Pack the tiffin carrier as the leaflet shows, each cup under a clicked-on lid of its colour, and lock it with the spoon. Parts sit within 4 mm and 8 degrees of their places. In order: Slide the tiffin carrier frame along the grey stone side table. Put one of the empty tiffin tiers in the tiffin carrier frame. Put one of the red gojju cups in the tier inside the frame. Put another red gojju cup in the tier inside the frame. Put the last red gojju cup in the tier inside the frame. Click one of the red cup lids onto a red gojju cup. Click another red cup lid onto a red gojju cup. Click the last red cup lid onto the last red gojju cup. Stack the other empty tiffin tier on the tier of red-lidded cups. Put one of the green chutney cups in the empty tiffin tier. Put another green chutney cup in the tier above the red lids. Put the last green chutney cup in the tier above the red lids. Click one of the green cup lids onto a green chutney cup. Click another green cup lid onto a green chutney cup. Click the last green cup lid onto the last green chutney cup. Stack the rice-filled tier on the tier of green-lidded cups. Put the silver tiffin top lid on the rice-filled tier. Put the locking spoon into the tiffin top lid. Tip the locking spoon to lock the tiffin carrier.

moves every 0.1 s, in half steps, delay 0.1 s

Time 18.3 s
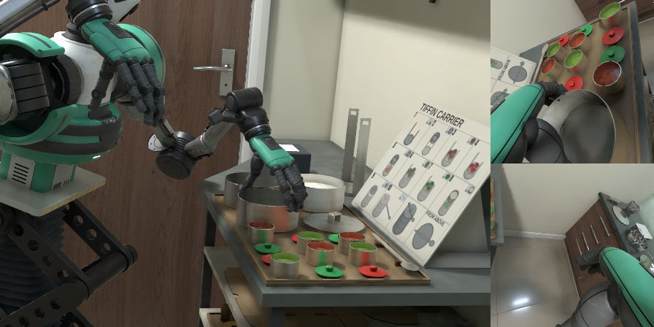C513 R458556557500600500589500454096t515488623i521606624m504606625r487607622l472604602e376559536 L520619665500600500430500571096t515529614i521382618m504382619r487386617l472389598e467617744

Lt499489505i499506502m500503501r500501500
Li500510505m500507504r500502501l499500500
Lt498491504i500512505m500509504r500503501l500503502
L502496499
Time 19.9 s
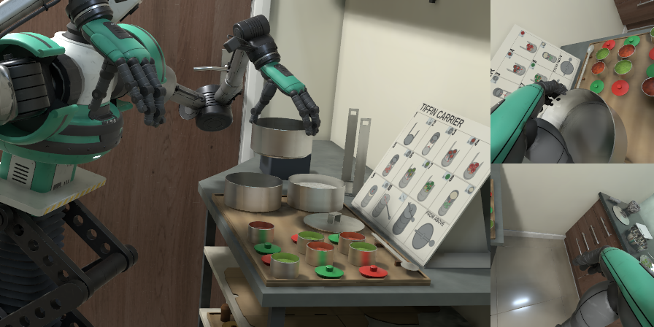C513 R458557557500600501589500454096t515488623i521606624m504606625r487607622l472604602e376559536 L525581682500600501415500553096t516523617i522382617m504381619r488385616l473394601e485585758

L530504595500474500500e428464561
L529522589500476500500e438506537
L531530588500478500500e450536517
L533534592500478500500t496496501r501505502e460556502
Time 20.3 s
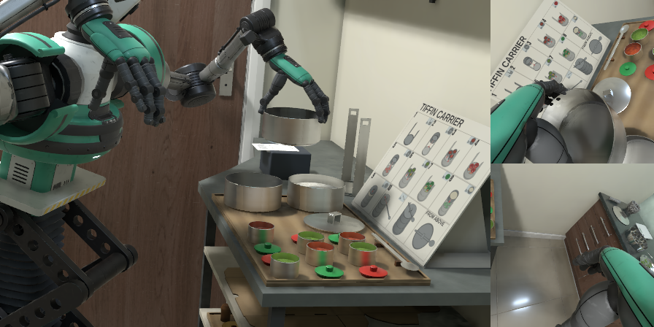C513 R458556558500600500589500455096t515488623i521606624m504606625r487607622l472604602e376559536 L532581702500600500407500536096t515523617i522381617m504381619r488384616l473394601e471577772

L532534594502476499500
L530536595503476501500
L530534595503476501500
L531534597503476501500
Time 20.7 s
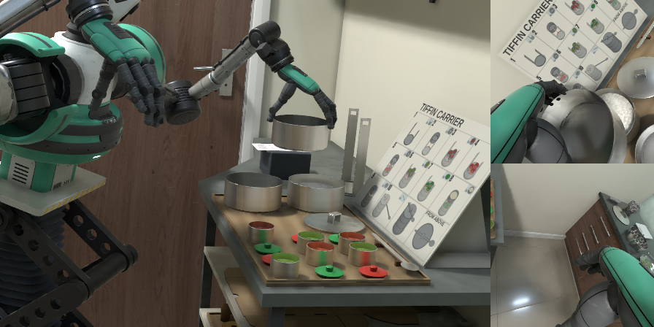C513 R458557557500600501589500454096t515488623i521606624m504606625r487607622l472604602e376559536 L539588722500600499402500519096t514523617i522382617m504381619r488384616l473394601e463590771

L531532597502478499500t497496501
L530530595502478499500
L529526589503480501500
L526522579503482501500
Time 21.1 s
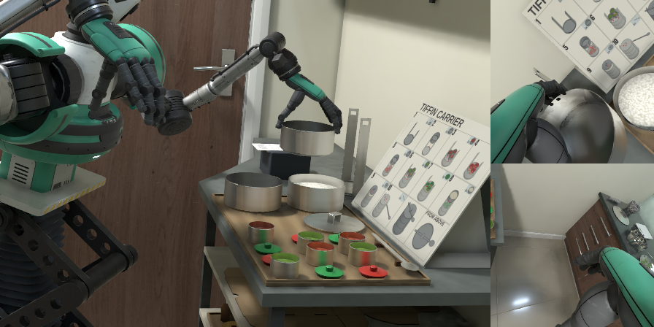C513 R458556557500600500589500455096t515488623i521606624m504606625r487607622l472604602e376558536 L545595743500600500400500503096t515523617i522382617m504381619r488384616l473394601e458596770

L522516563502486499500
L515510544502492499500
L508506523500496500500
L502500508t498496501i498513506r501506502
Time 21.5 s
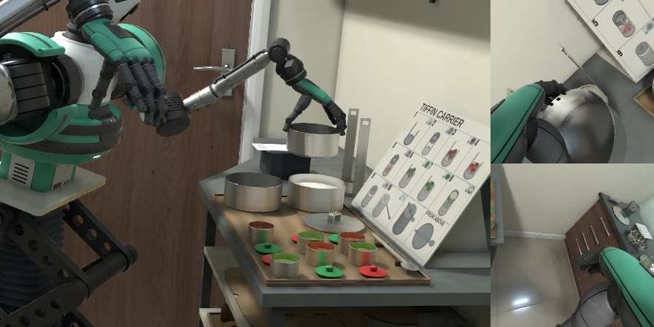C513 R458556557500600500589500455096t515488623i521606624m504606625r487607622l472604602e376558536 L550599757499600500400499492096t515523617i522382617m504381619r488384616l473394601e457596770

hold
hold
L522502502499500498500
L542504506
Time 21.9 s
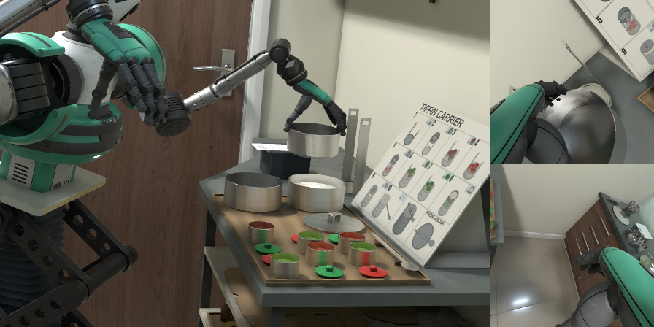C513 R458556557500600500589500454096t515488623i521606624m504606625r487607622l472604602e376558536 L550599758499600500400499492096t516523617i522381617m504382619r488385617l473394601e457596770

L545508507497498499500
L540512505496498497500
L534516504
L530520504
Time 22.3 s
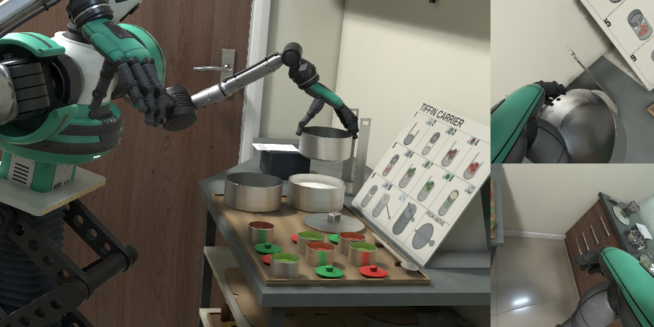C513 R459557557500600500589500455096t515488623i521606624m504606625r487607622l472604602e376558536 L559601759500600498400500491096t516523617i522382617m504382619r488385617l473394601e462592770

L527522503
L527522503
L527522503
L527520503t495496501i499514505r501506503
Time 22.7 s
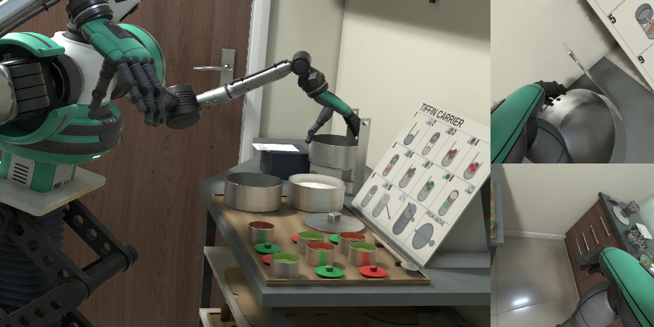C513 R458556557500600500589500455096t515488623i521606624m504606625r487607622l472604602e376558536 L566606760500600498400500491096t516523617i522382617m504382619r488385617l473394601e464591770

L527520503
L527522503
L526522501i499513505m501509502r501508503
L526522501
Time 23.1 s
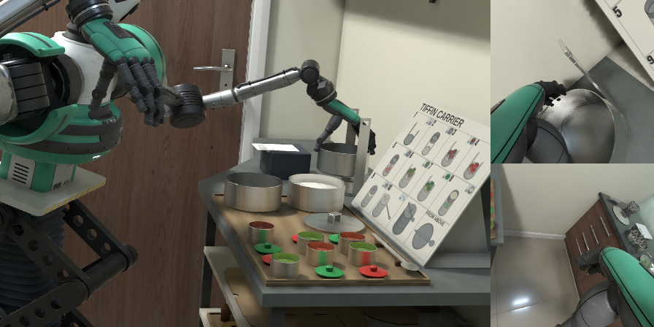C513 R458556557500600500589500454096t515488623i521606624m504606625r487607622l472604602e376558536 L572611761501600498400500491096t515524617i522382618m504382619r488385618l473394601e468590768

L524522502
L523518503
L513510502
hold
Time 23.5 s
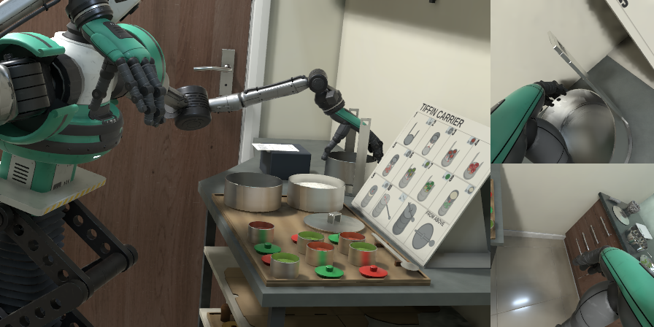C513 R458556557500600500589500454096t515488623i521606624m504606625r487607622l472604602e376558536 L577616761501600498400500491096t515524617i522382618m504382619r488386618l473394601e472591766

hold
hold
hold
L503502498503500501500
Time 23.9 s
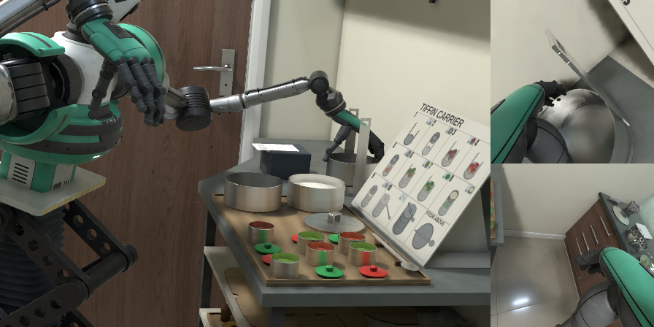C513 R458556557500600500589500454096t515488623i521606624m504606625r487607622l472604602e376558536 L578617761501600498400501491096t515524617i522382618m504382619r488386618l473394601e472591766

L505508497
L503510498
L500510500
L500510500
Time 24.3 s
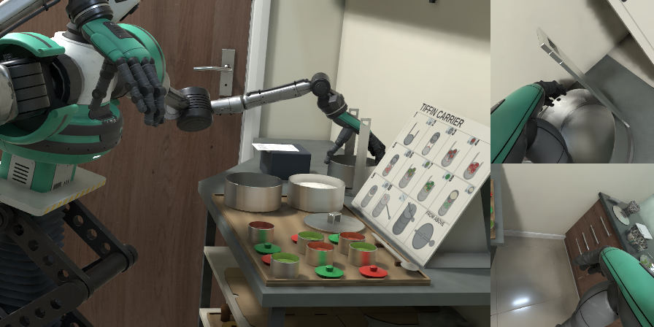C513 R458557557500600500589500455096t515488623i521606624m504606625r487607622l472604602e376558536 L579619761500600499400500491096t515524617i522382618m504382619r488386618l473394601e473591765

L500510500t501497502i499510504m501507502r501506502
L498506501501500502500t498499501i500503502m500502501r500502501l500499500
Lt499500500i500499500m500499500r500499500
L500498500t499500499i500498498m500498498r500497499l500499499
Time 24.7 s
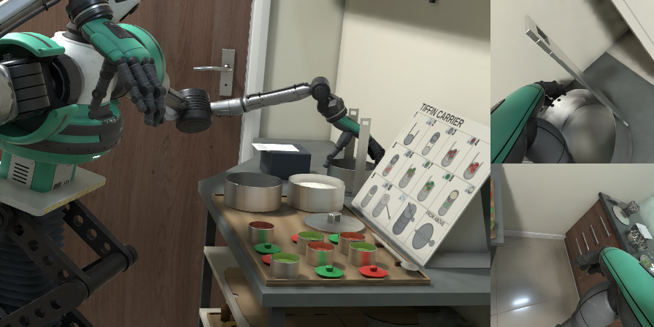C513 R458556557500600500589500455096t515488623i521606624m504606625r487607622l472604602e376558536 L579621761500600499400500491096t517526616i522383618m504383620r488386618l473394601e472592765

Lt503501499i500498498m500497498r500497498l500498498
Lt503503498i500497498m500497498r500497498l500497498
Lt498505497i500494496m500495496r500493494l500493495
Lt497507493i499492493m500492493r500488490l499487489
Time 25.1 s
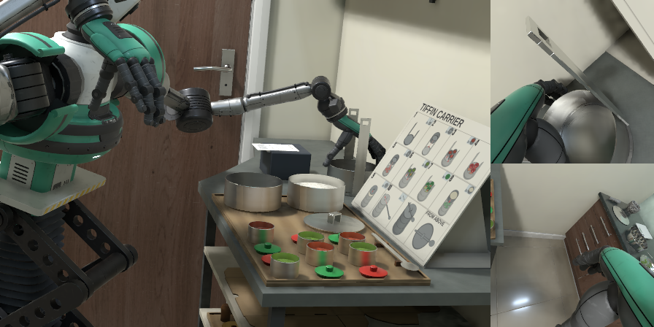C513 R458556557500600500589500455096t515488623i521606624m504606625r487607622l472604602e376558536 L579621761500600500400500491096t518527615i522380616m504379618r488383616l472392599e473592765

Lr500490492
Lr500495495l499494494
Lt500500499i500499499m500499499l499496495
hold
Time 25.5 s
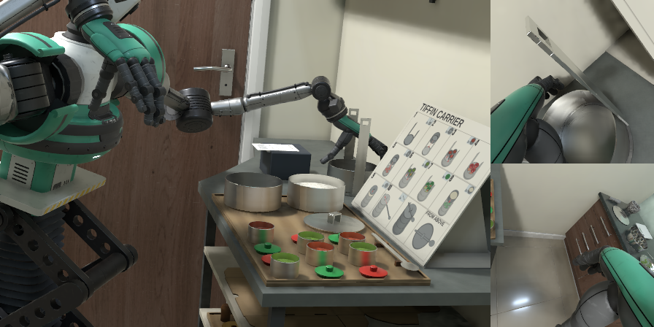C513 R458556557500600500589500454096t515488623i521606624m504606625r487607622l472604602e376558536 L579621761500600500400500491096t515534608i521372609m504372611r487372607l471379589e473592765

hold
hold
L500474500t500502498i500498498m500498498r500497498l499498498
L495452498
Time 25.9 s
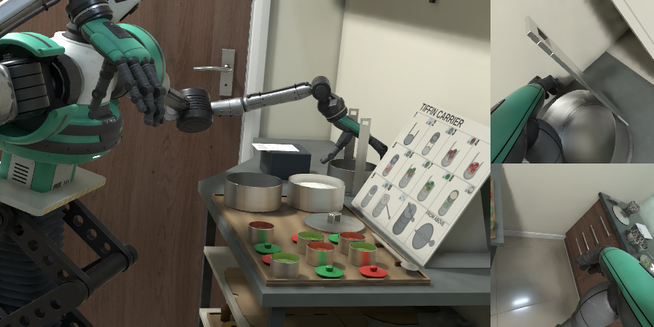C513 R458556557500600500589500454096t515488623i521606624m504606625r487607622l472604602e376558536 L579621761500600500400500491096t515534608i521372609m504372611r487372607l470377585e473592765

L471452498m500498498
L443466493
L418480489
L404490487500502500500
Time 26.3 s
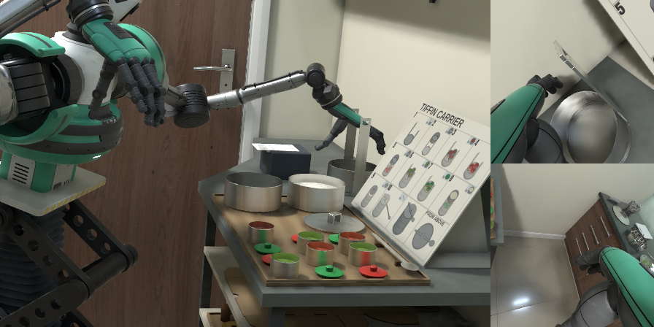C513 R458557557500600500589500455096t515488623i521606624m504606625r487607622l472604602e376558536 L573612760500600500400500491096t515536607i521370607m504369609r487369605l469375584e469589768

L403496490
L412496494
L431496495
L452498497
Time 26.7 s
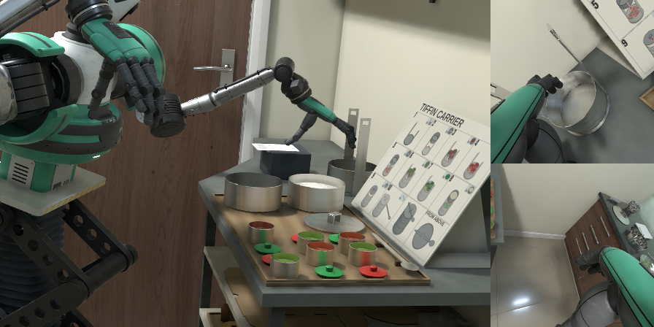C513 R458556557500600501589500454096t515488623i521606624m504606625r487607622l472604602e376558536 L553610759502600500400501492096t515536606i521370607m504369608r487369605l469375584e453598770

L474500499
hold
hold
hold
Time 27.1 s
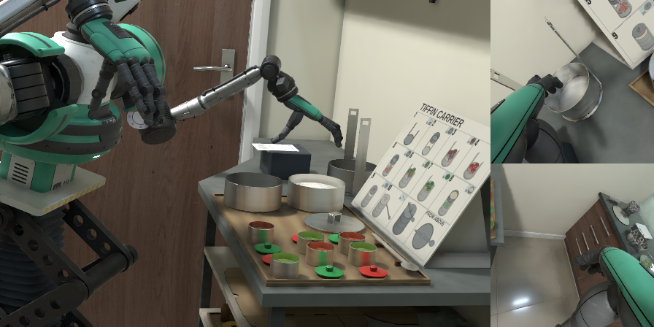C513 R458556557500600500589500455096t515488623i521606624m504606625r487607622l472604602e376558536 L546610758501600500400501492096t515536606i521370607m504369608r487369605l469375584e449602768

hold
Lt501498502i499503503m500508503r500502501
Lt501492508i497510510m500539507r500524509l501507508
Lt501485513i495518514m501572490r500567502l504538522
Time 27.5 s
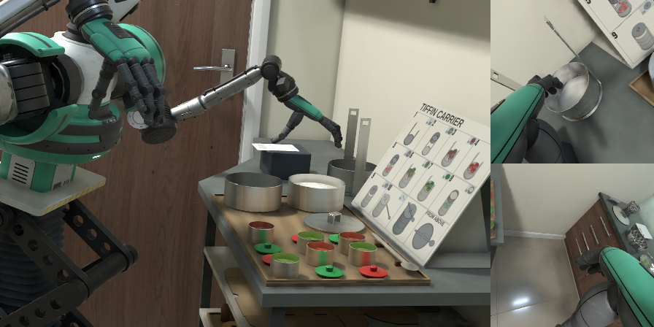C513 R458556557500600500589500455096t515488623i521606624m504606625r487607622l472604602e376558536 L546610758500600500400500492096t515535608i521372609m504375610r487371605l469375584e449602769

Lt498481513i495521513m502573467r501580476l508574508
Lt500484509i497516508m502546460r503561453l508576473
Lt500490504l505546458
Lm501504491r501506481l502512467
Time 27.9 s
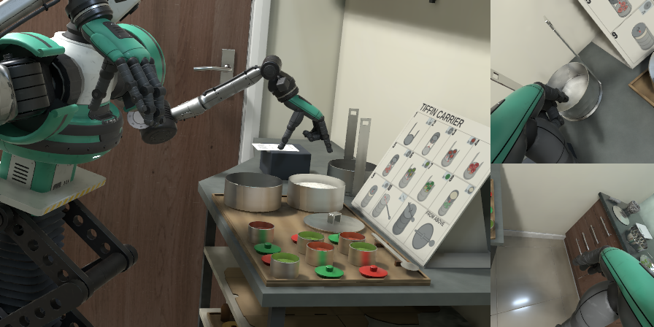C513 R458556557500600500589500454096t515488623i521606624m504606625r487607622l472604602e376558536 L546610758500600500400500492076t515515622i515393623m506455579r489457577l478458582e449601769

Lm500501498l501500490
L500498496t500492502i500502501r500500498l501500495
L500492468504502500500t500487502i500508502
L499486436509504500500t500484501i500511501
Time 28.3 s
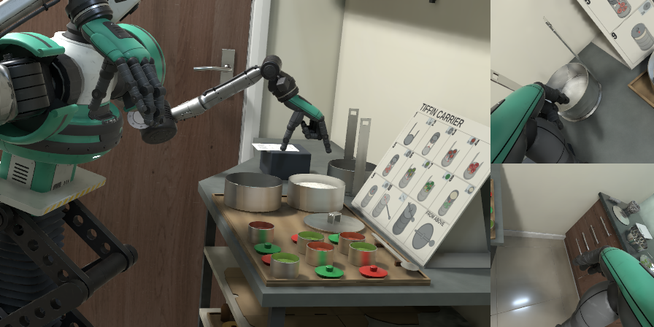C513 R458556557500600500589500455096t515488623i521606624m504606625r487607622l472604602e376558536 L546609757500600500400500492067t515509624i515396624m506457575r490459567l479461561e449601769

L499484409512504500500i500512501l500500499
L499486391513506499500t500501500i500502500e537458516
L498494386514508501500t500493500i500509500m500500498r500500499l500499499e545446516
L498500386514508501500t500498500i500504500m500500499r500501500
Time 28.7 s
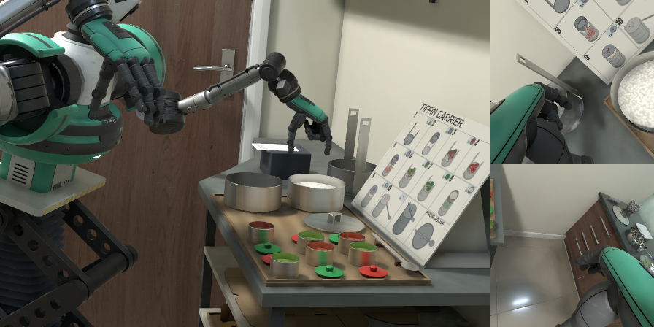C513 R458557557500600500589500455096t515488623i521606624m504606625r487607622l472604602e376559536 L546606737500600510400501496051t516498625i515406626m506457575r490460566l479461560e455596771

L498502394513506499500
L496508403511504499500t500497500i500503500r500500501e564480480
L499510404511504499500t499501500i499500500m500500501l500500501e572532448
L500512393512508500500e580554421
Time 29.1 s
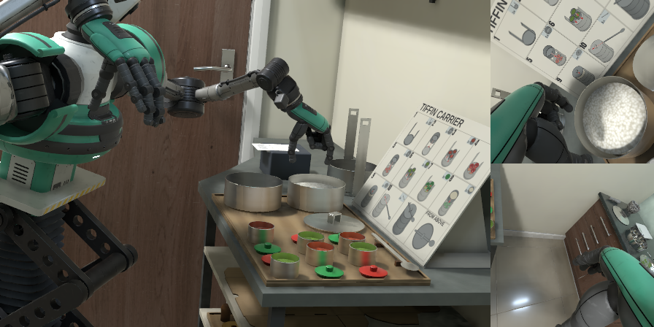C513 R458557557500600500589500454096t515488623i521606624m504606625r487607622l472604602e376558536 L545608715501598520400501500043t515493625i515413626m506457574r490460566l478460559e468585771

L500510385514508501500i500499500
L499510384516508500500
L497510385515508498500
L497510385515508498500
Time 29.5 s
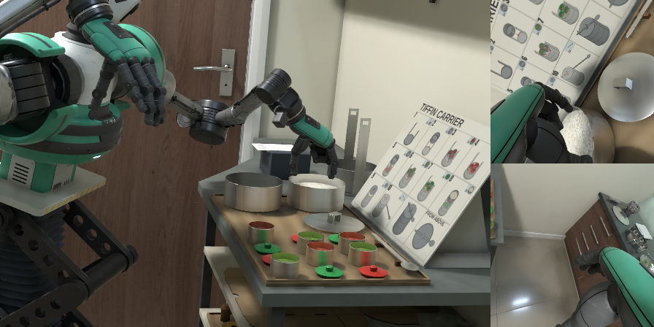C513 R458556557500600500589500455096t515488623i521606624m504606625r487607622l472604602e376559536 L545610690502595531400501506045t515494625i515412626m506457574r490460567l478460560e485596751

L497510385516508500500e555502398
L497510385514508501500e560464411
L498510386513508499500e560438418
L498508386513506499500e549438411
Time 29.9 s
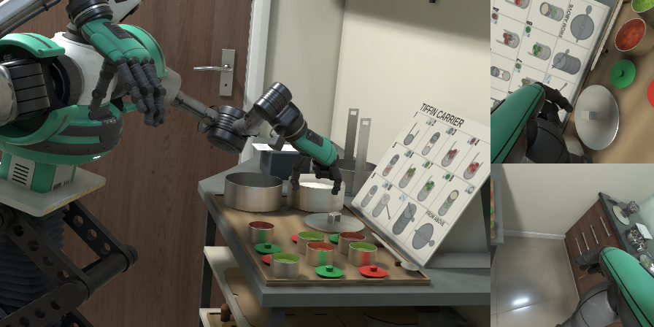C513 R458557557500600500589500454096t515488623i521606624m504606625r487607622l472604602e376559536 L545611666505591542401500512045t515494625i515413626m506457574r490460567l478460560e498595730

L498510386513506499500e534454396
L498510386514508501500e517470387
L497510385514508501500e504480383
L497510385513508499500e491482381
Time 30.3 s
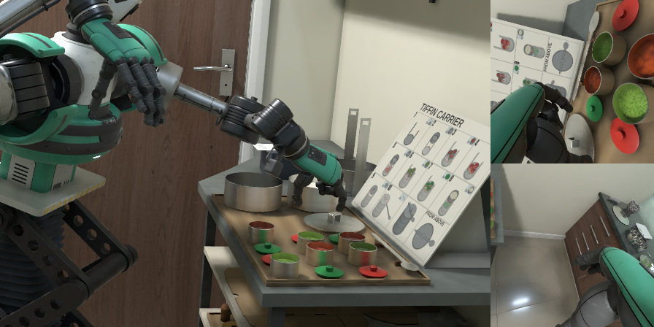C513 R458556557500600500589500454096t515488623i521606624m504606625r487607622l472604602e376559536 L545613641507585553401498517045t515494625i515413626m506457574r490460567l478460560e505585708

L498510389512508500500e480482385
L498508398510508501500e472476392
L497506417507506501500e471468411
L497506437504504500500e475466434
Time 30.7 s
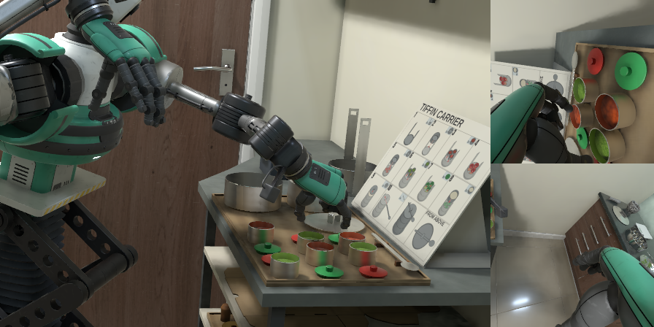C513 R458556557500600500589500454096t515488623i521606624m504606625r487607622l472604602e376559535 L544615619510579561402496521045t515494625i515413626m506457574r490460567l478460560e502579682

L498504464502504499500e486478462
L499502487
hold
hold
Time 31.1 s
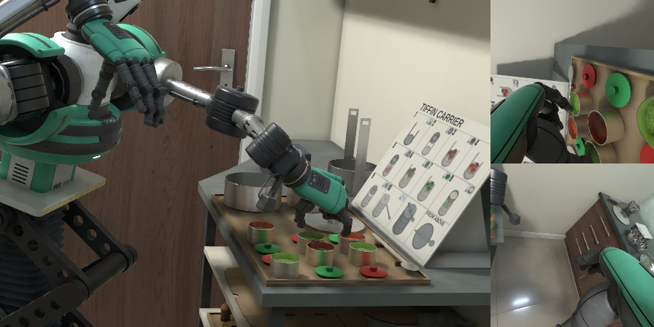C513 R458557557500600500589500454096t515488623i521606624m504606625r487607622l472604602e376559536 L544615612512577563403496523045t515494625i515413626m506457574r490460567l478460560e498575672

L500504500
L499520498e499500498
L498538497e498502497
L497542499e497508495
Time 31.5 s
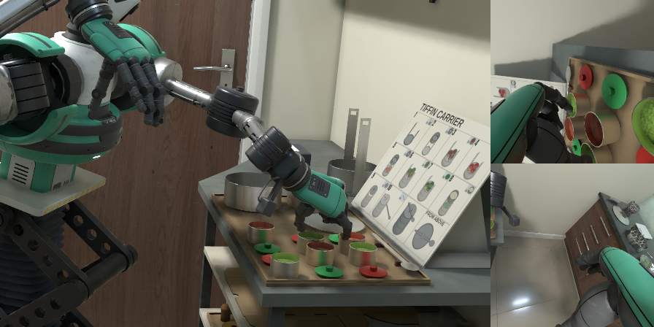C513 R458556557500600500589500455096t515488623i521606624m504606625r487607622l472604602e376559536 L544618612512577562403496523045t515494625i515413626m506457574r490460567l478460560e498575672

L498538501t500499500i500501500
L500526500t500497500i500504500
L500516500
L500506500t500497500i500504500
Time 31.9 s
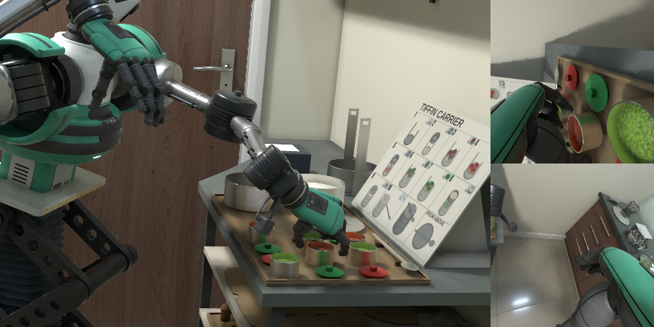C513 R458556557500600500589500455096t515488623i521606624m504606625r487607622l472604602e376559536 L544625612512578562403496523042t515493625i515415626m506457574r490460567l478460560e497577671

Lt500497500i500504500
Lt500497500i500504500
Lt500497500i500504500
Lt501497500i500505500
Lt501497500i500505500
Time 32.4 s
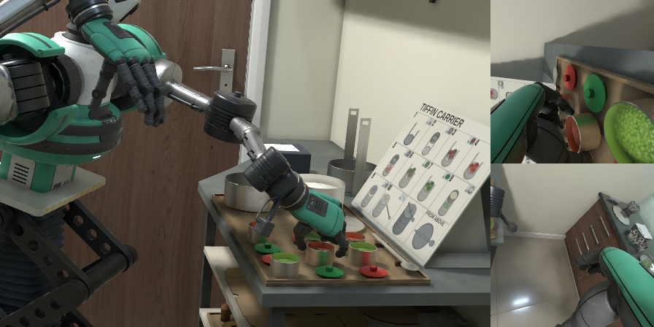C513 R458557557500600500589500455096t515488623i521606624m504606625r487607622l472604602e376559536 L544626612512578562403496523036t515489625i515420626m506457574r490460567l478460560e497577671

Lt500496500i500506500
Lt500499500i500503500
L498494501t500493499i500507498m500500498r500500498l501500498
L498474501t501487498i501512497m500500497r500500497
L501450502t501485498i502514497m500500497l501500497e509468504
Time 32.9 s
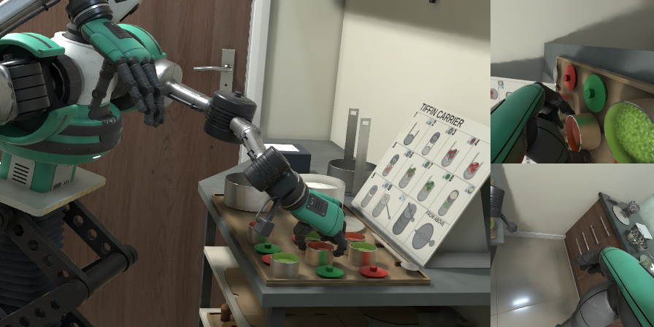C513 R458557557500600500589500454096t515488623i521606624m504606625r487607622l472604602e376559536 L544625612512578562403496523032t515488625i515424626m506457574r490460566l478460560e497577672

L501436513500502500500t501484498i502515498m500500497r500500497e521456521
L501432531500508500500t500485498m500500497r500500497l501500498e532460544
L504436560501514502500m500500497r500500497l501500498e542472580
L506440584501520502500m500500497r500500497l500500498e544476608
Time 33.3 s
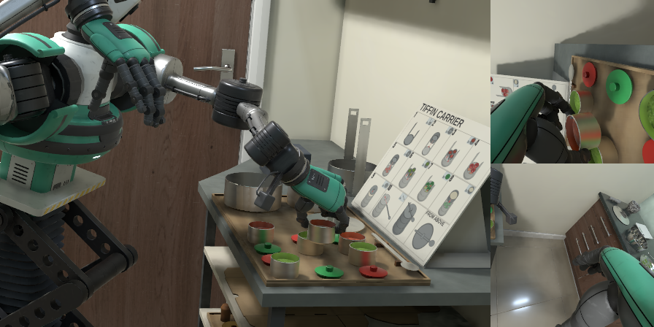C513 R458557557500600501589500455096t515488623i521606624m504606625r487607622l472604602e376559536 L544613615514578562403496526031t515486624i516425625m506456570r490460562l479460556e501570677

L508454601500524500500e537482628
L508466608500524500500t501485498m500500497r500499497l500500498e523488636
L508482612501526502500e509494639
L508494612501526502500m500500497r500499498l500499498e496498640
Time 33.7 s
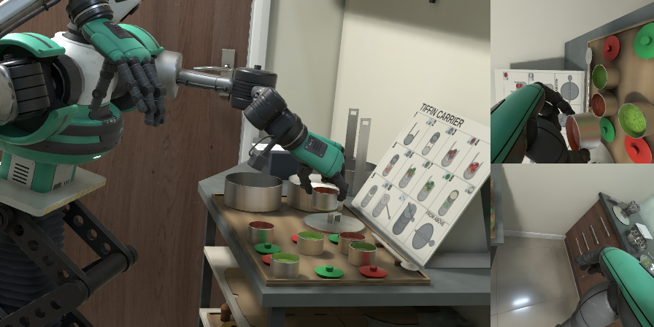C513 R458556557500600501589500455096t515488623i521606624m504606625r487607622l472604602e376559536 L546603635524578558409497542031t515486624i516425626m506456567r490460559l479460554e509566703

L509502614501526502500e481500641
L509502614501526502500m500499498r500499498l500499498e464498641
L509500614500526500500e448504637
L508500612500524500500
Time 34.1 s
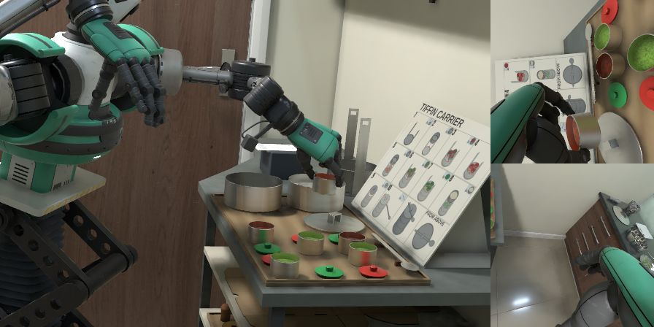C513 R458557557500600501589500455096t515488623i521606624m504606625r487607622l472604602e376559536 L548603659535578553420496559031t515486624i516425626m506456564r490459557l478459552e505565734

L508502612500524500500r499498499l500499499
L511500613501526502500
L509502614501526502500
L509502614500526500500
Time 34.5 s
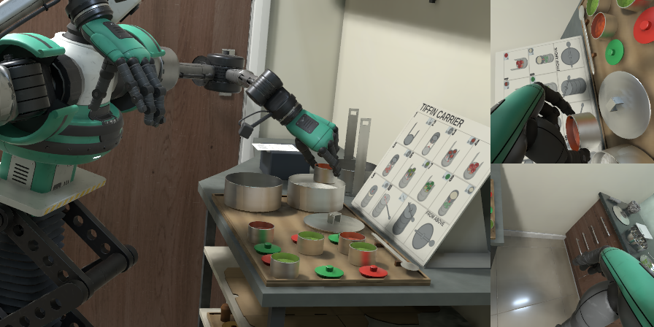C513 R458556557500600501589500455096t515488623i521606624m504606625r487607622l472604602e376559536 L551603683544578545433496574031t515486624i516425626m506455563r490457556l478458551e488565761

L508500612500526500500
L509500614501526502500
L509502614501526502500
L511502613498526501500
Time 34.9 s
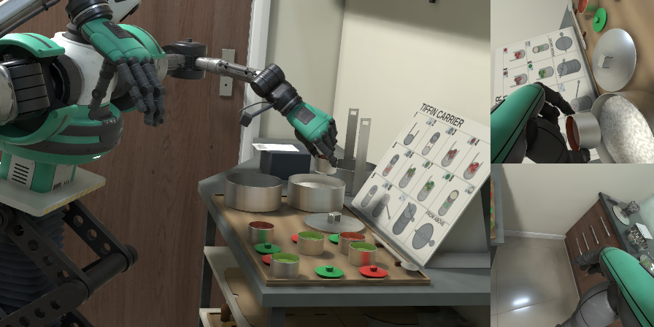C513 R458556557500600501589500455096t515488623i521606624m504606625r487607622l472604602e376559536 L553604707552578536449495586031t515486624i516425626m506455563r490457556l478458550e464561777

L511502613498528501500e426488519
L511502613500528500500e442496512
L510504611500526500500e460500506
L509510610500526500500e479504503
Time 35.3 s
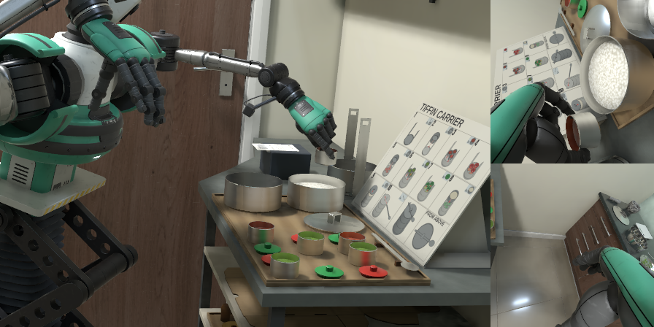C513 R458556557500600501589500455096t515488623i521606624m504606625r487607622l472604602e376559536 L556604731558578524466496594031t515486624i516425626m506455563r490457556l478458550e447558782

L508514601500524500500e489508501
L509514589500522500500e504510500
L507514570500516500500e509510500
L506508547500512500500
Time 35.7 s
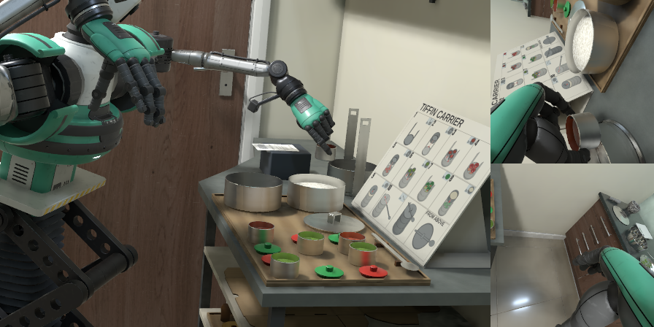C513 R458557557500600500589500455096t515488623i521606624m504606625r487607622l472604602e376559536 L558607753561578514483496598031t515486624i516425626m506455563r490457556l478458550e444559782

L502504524
hold
L500500500
hold
